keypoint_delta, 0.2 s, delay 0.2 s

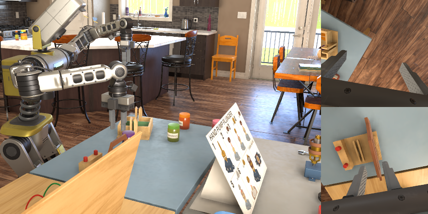R -145 442 1236, 0 100 0, 92 0 -40, 33. L -184 324 1994, 0 100 0, 10 0 99, 110. Base. Camera 629, 1 28 96, 100 -2 0

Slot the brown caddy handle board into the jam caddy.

R500517500500500500500500500 B500500500
